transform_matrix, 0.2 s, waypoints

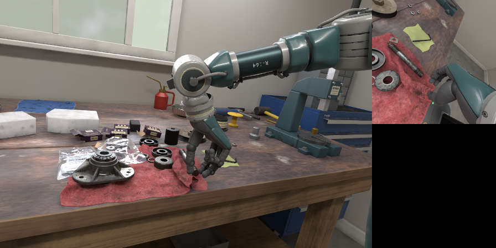R 521 -111 902, 1 20 -98, -1 -98 -20, 21, tips 15 29 124, 24 64 126, 6 65 126, -10 40 66, -21 39 59. Camera 88 181 1147, 84 -47 -26, -45 -88 15
matrix: 1.000 -0.008 0.006 0.521 -0.009 -0.980 0.200 -0.111 0.004 -0.200 -0.980 0.902; gripper: 0.021; thumb: 0.015 0.029 0.124; index: 0.024 0.064 0.126; middle: 0.006 0.065 0.126; ring: -0.010 0.040 0.066; little: -0.021 0.039 0.059

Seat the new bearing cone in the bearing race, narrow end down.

matrix: 1.000 -0.007 0.003 0.521 -0.007 -0.972 0.233 -0.113 0.002 -0.233 -0.973 0.888; index: 0.024 0.065 0.126; little: -0.020 0.039 0.059
